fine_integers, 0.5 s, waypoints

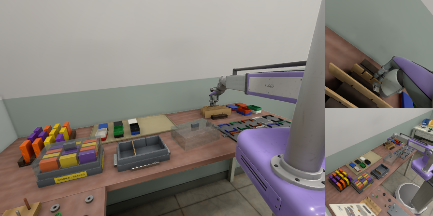R 838 56 57, 0 -1 -100, 98 21 0, 8, tips 15 37 122, 24 61 123, 6 58 123, -8 32 78, -18 32 70. Base. Camera -283 418 441, 95 2 -33, 1 -100 -5
83788,5650,5723,19706,24396,-48,779,1516,3665,12206,2401,6111,12255,614,5778,12312,-845,3167,7781,-1822,3205,6992,0,0,0

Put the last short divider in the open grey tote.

83688,5643,5429,19710,24398,-52,252,1518,3797,12156,2400,5789,12148,624,5466,12262,-843,3143,7696,-1802,3225,7045,0,1,0
